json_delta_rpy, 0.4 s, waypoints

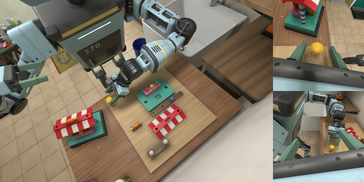R 267 -258 351, -5 92 -38, 96 14 22, 110. L 370 -110 108, -13 -73 -67, -99 17 1, 62. Base. Camera 710 -67 682, -44 14 -89, 53 84 -13

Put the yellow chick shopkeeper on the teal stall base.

{"right": {"position": {"x": 0.1, "y": 0.0, "z": -0.1}}, "left": {"position": {"x": -2.2, "y": -17.3, "z": -38.1}, "rotation": {"roll": -0.1, "pitch": -0.5, "yaw": -0.5}, "grip": 0.47}}
